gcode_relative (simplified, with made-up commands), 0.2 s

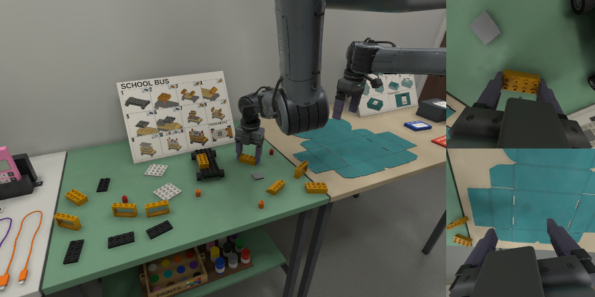R 170 -291 949, 0 0 -100, 0 -100 0, 94. L 323 34 799, 0 0 -100, 89 46 0, 62. Base. Camera -282 600 1332, 69 -51 -51, -60 -80 0

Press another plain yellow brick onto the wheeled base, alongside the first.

T2 G91 G1 X0.1 Y0.0 Z7.0 A0.0 B0.0 C0.0 S52.3
